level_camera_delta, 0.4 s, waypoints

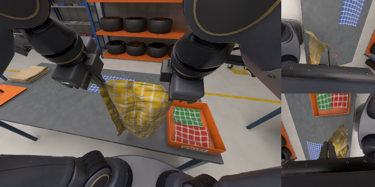R 92 188 199, 7 91 42, -16 42 -89, 2. L -129 188 239, 7 91 41, 16 -42 89, 3. Base. Head 10 45. Camera 1469, 0 71 71, 100 0 0

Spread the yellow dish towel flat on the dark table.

R500500500500500500498 L500502500500500500497 B500499500 E500500
